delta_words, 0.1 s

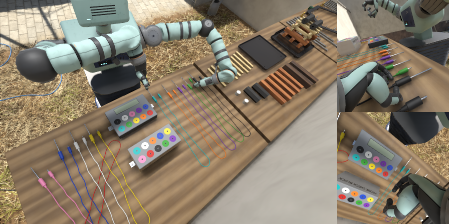R -13 549 388, 45 40 -80, 5 88 47, 11, tips 14 23 91, 15 56 92, 5 37 63. L 282 765 619, -34 83 45, 80 0 60, 10, tips 14 -23 91, 14 -56 92, 5 -36 62. Base. Camera 1584, 12 88 46, 99 -14 0

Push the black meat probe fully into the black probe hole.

R right 0 close 1t500500500i500500500m500500500 L left 4 down 3 away 7 tipaway 0 close 1t501500499i500500500m500500500 B500500500
